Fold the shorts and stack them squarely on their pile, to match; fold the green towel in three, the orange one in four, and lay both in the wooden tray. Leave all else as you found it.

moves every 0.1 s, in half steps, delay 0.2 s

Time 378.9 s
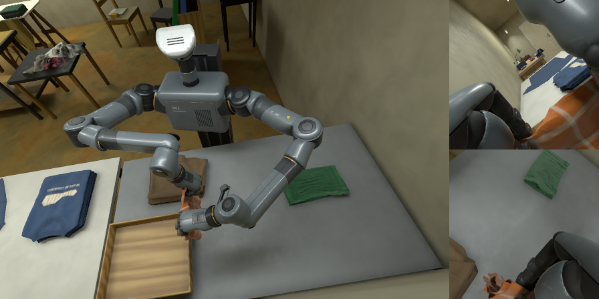C556 R443681329457590499590543503000t515535623i524550625m506552625r487549621e362628360 L445683295457590495590543510000t518464623i524450625m506451625r487453620e555641356

R501498503500502500500 L499498502 B500500431
B500500436
Rt507537482 B500500445
R500500500 B500500457
L504500500 B500500472
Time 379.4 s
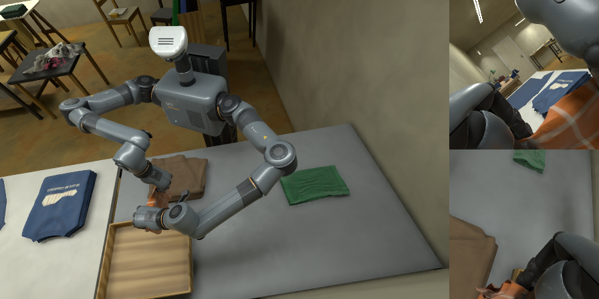C556 R416681335459590510588543480000t515535623i524550625m506552625r487549621e345628385 L409683301458590506590543488000t518464623i524450625m506451625r487453620e531641332

L505500499 B500500488
R505500499 L507500497
hold
hold
hold
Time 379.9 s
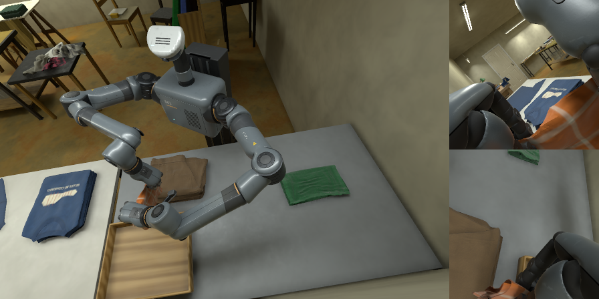C556 R409681338459590513586543473000t515535623i524550625m506552625r487549621e341628396 L400683305458590509588543481000t518464623i524450625m506451625r487453620e521641325

R499498502
hold
hold
hold
R500500500
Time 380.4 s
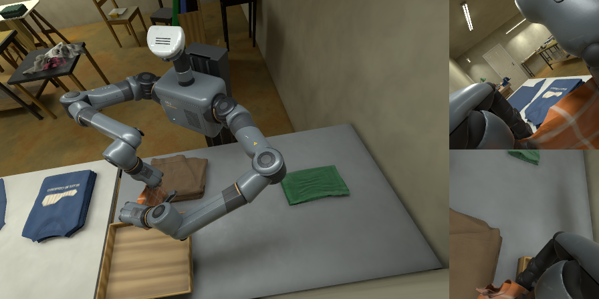C556 R409681338459590513586543473000t515535623i524550625m506552625r487549621e341628395 L400683305458590509588543481000t518464623i524450625m506451625r487453620e522641326

hold
hold
hold
hold
hold
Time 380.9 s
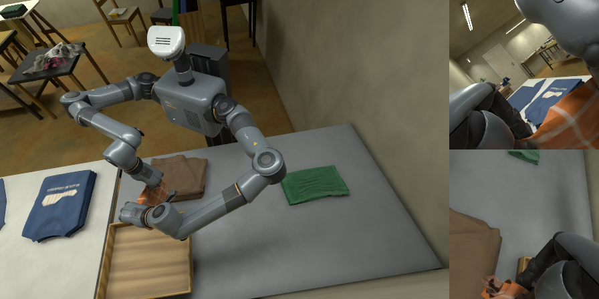C556 R409681338459590513586543473000t515535623i524550625m506552625r487549621e341628395 L400683305458590509588543481000t518464623i524450625m506451625r487453620e522641326

hold
hold
hold
hold
hold
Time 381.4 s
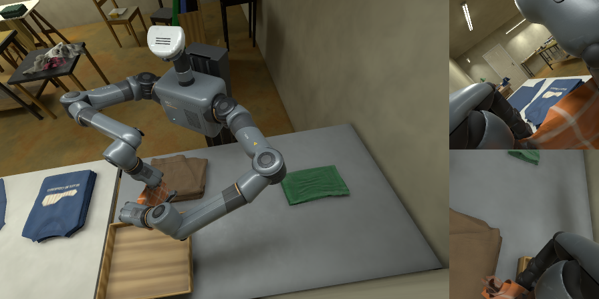C556 R409681338459590513586543473000t515535623i524550625m506552625r487549621e341628395 L400683305458590509588543481000t518464623i524450625m506451625r487453620e522641326

hold
hold
hold
hold
hold
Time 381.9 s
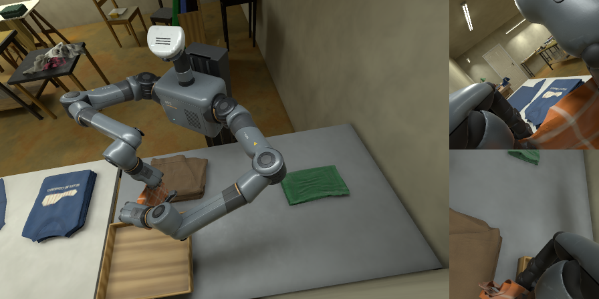C556 R409681338459590513586543473000t515535623i524550625m506552625r487549621e341628395 L400683305458590509588543481000t518464623i524450625m506451625r487453620e522641326

hold
hold
hold
hold
hold
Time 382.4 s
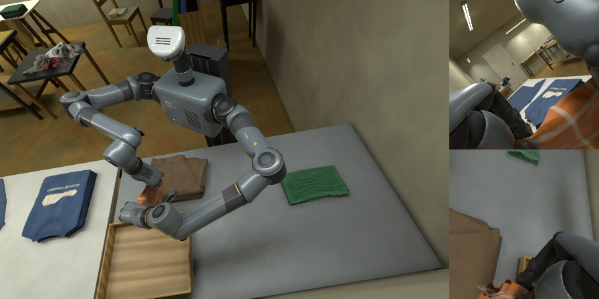C556 R409681338459590513586543473000t515535623i524550625m506552625r487549621e341628395 L400683305458590509588543481000t518464623i524450625m506451625r487453620e522641326

hold
hold
hold
hold
hold
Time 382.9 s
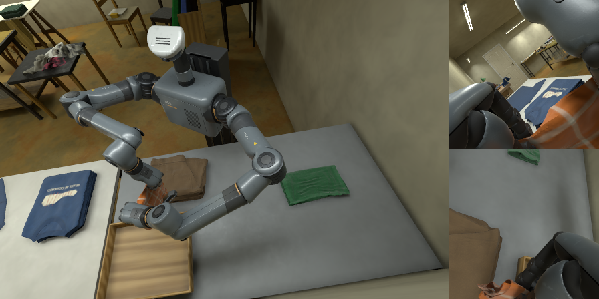C556 R409681338459590513586543473000t515535623i524550625m506552625r487549621e341628395 L400683305458590509588543481000t518464623i524450625m506451625r487453620e522641326

hold
hold
R496500495 L499500495500498500500
R490500489500498500500 L496500488
R484500483500496500500 L491500480499496502500
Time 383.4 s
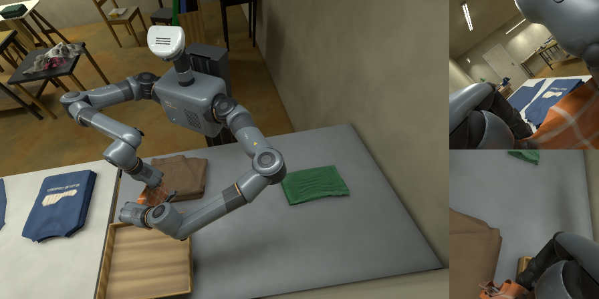C556 R409681338459590513586543473000t515535623i524550625m506552625r487549621e341628395 L400683304458590509588543481000t518464623i524450625m506451625r487453620e522641326

R480500479500496500500 L488500474501494503500
R474500470499494502500 L484500469501492503500
R469500467501494503500 L481500465500490504500
R467500466501494503500 L481500462500488504500
R467500466500494500500 L481500462501490503500
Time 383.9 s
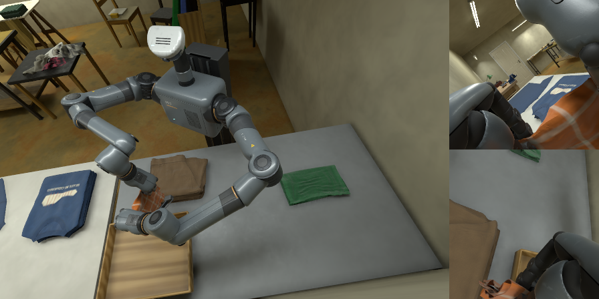C556 R404681331458590511587543477000t515535623i524550625m506552625r487549621e342630394 L396683298456590507589544486000t518464623i524450625m506451625r487453620e519643324

R466500467500492500500 L480500464501490503500
R465500469499492502500 L476500467500490504500
R465500469499494502500e506498494 L475500468498488503500
R464500471501494503500 L478500468498488503500
R464500471501494503500 L477500469500490504500
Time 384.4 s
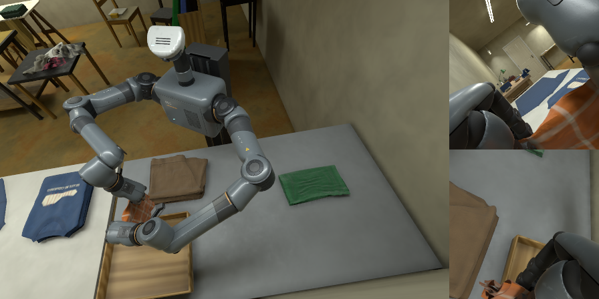C556 R394681322457590509588544483000t515535623i524550625m506552625r487549621e343632392 L390683288453588503588548495000t518464623i524450625m506451625r487453620e513645322

R463502473499494502500 L476500471500490504500
R463502473499492502500 L473500472500490504500
R462500474499492502500 L472500473499492502500
R463500475500492500500 L472500473499494502500
R461502476500492500500 L472500473498494503500
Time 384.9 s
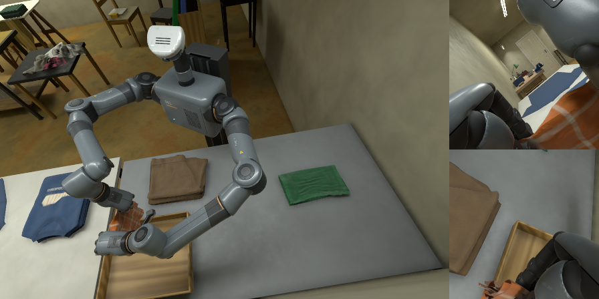C556 R384682314455589506588545489000t515535623i524550625m506552625r487549621e345633390 L383683279450586498586550504000t517464623i524450625m506451625r487453620e506647320

R461502476499492502500 L471502475500494504500
R461502476499492502500 L469502474500494504500
R460502478499492502500 L468502476499494502500
R458502477500492500500e513498489 L467502477499494502500
R458502477500492500500 L467502477498494503500
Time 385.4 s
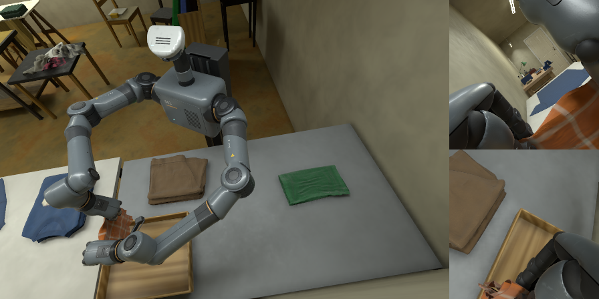C556 R373682307454589502589546495000t515535623i524550625m506552625r487549621e347635387 L375684272448585495585553508000t517464623i524449625m506451625r487453620e497650319

R457502478499492502500 L467502477498494503500
R459504479501492503500 L466504479501494503500
R458504481501492503500 L465504481501494503500
R463502484499492502500 L468502483498494503500
R469502486499494502500 L473502486
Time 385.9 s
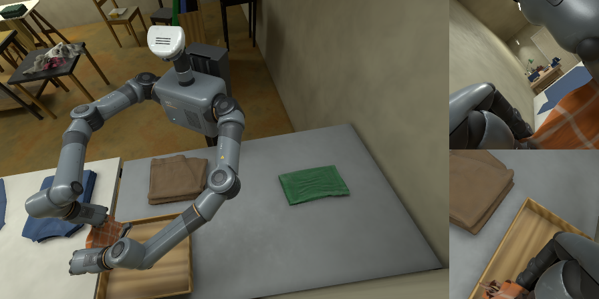C556 R362683300454589499589546502000t515535623i524550625m506552625r487549621e352636384 L365685266446584493583554512000t517464623i524449625m506451625r487453620e486653319

R477500491 L480502490499496502500
R484500495500498500500 L487500494
L495498497
hold
L500500500
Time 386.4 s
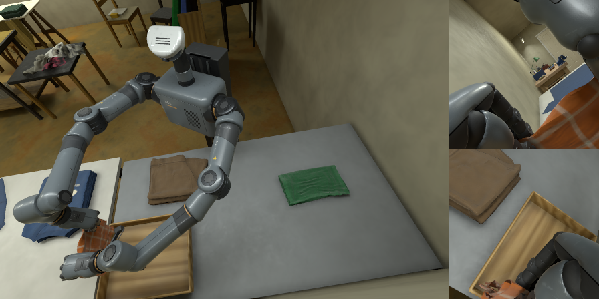C556 R355684297454589497588547506000t515535623i524550625m506552625r487549621e356637381 L359685263445583490582556515000t517464623i524449625m506451625r487453620e477655320

hold
hold
hold
hold
hold
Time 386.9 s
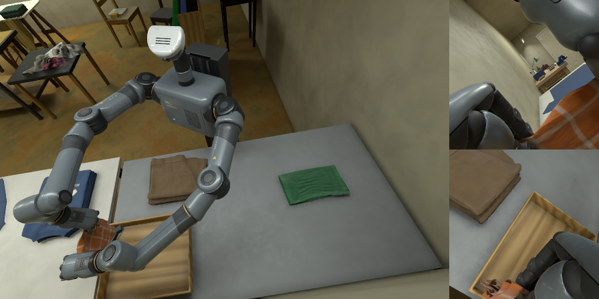C556 R355684297453588497588547506000t515535623i524550625m506552625r487549621e356637381 L359685263445583490582556514000t517464623i524449625m506451625r487453620e477655320

hold
R502502497 L504502498
R506504494500498500500 L508504495
R510506492 L510508492
R513510489499498502500 L512510491501502498500
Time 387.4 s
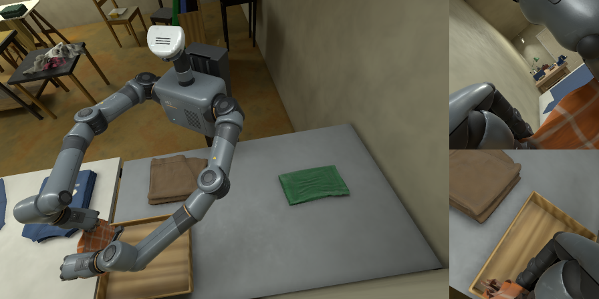C556 R355684297454588497588547506000t515535623i524550625m506552625r487549621e356637380 L359686263445583490582556514000t517464623i524449625m506451625r487453620e477656320

R511514490499498502500 L510516492
R507520493 L506520494499502497500
R503524495 L503526495
R499526497 L500528496
R498528499 L498528499
